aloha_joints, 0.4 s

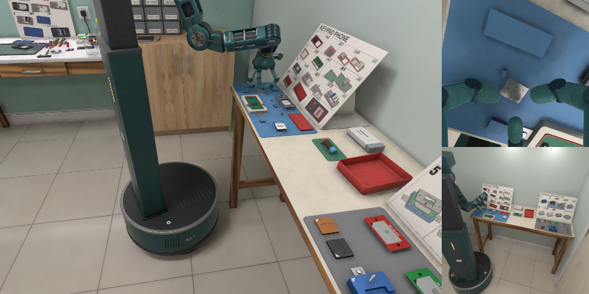R joints 36 13 87 41 -105 89, 416 -155 21, 0 0 -100, -43 -90 0, 39, tips 0 -28 137, 24 14 137, -24 14 137. Torso joints 749. Base. Camera -272 -1011 482, 40 70 -59, 87 -49 2
[0.623, 0.232, 1.526, 0.717, -1.827, 1.557, 0.26, 0.000, -0.028, 0.137, 0.024, 0.014, 0.137, -0.024, 0.014, 0.137, 0.749, 0.000, 0.000, 0.000]

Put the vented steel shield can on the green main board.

[0.623, 0.230, 1.444, 0.704, -1.764, 1.503, 0.27, 0.000, -0.028, 0.137, 0.024, 0.014, 0.137, -0.025, 0.014, 0.137, 0.749, 0.000, 0.000, 0.000]
